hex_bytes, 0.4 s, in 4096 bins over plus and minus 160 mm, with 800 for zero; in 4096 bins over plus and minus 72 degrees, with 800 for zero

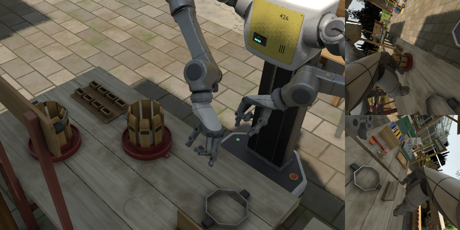R 88 800 743, -34 91 -24, 57 0 -82, 56, tips 11 4 136, 21 100 138, 5 54 112, -11 55 115. L 235 802 848, -40 87 -27, 57 1 -82, 24, tips 14 -22 134, 17 -79 135, 7 -47 80, -11 -44 71. Base. Camera 1048, 0 66 75, 100 -1 0

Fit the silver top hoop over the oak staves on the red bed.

8008008008008008004AB7F97CD7F27E982B7F08067FA75180D7E76FF800800800800800800C2C800800800800800800800800800800800800800800800
